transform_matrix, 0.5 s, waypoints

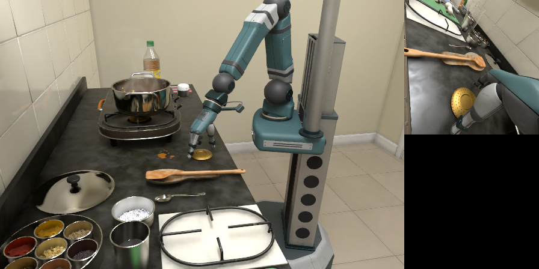R 327 373 852, 1 2 -100, 61 79 2, 67, tips 15 -9 124, 16 102 125, 6 44 74. Base. Camera 184 1318 1343, 13 -90 -41, -99 -15 0
matrix: -0.794 0.607 0.015 0.327 0.608 0.794 0.017 0.373 -0.001 0.023 -1.000 0.852; gripper: 0.067; thumb: 0.015 -0.009 0.124; index: 0.016 0.102 0.125; middle: 0.006 0.044 0.074
base: 0.000 0.000 0.000

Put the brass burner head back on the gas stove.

matrix: -0.794 0.608 0.016 0.328 0.608 0.794 0.018 0.373 -0.001 0.024 -1.000 0.831; index: 0.015 0.103 0.125
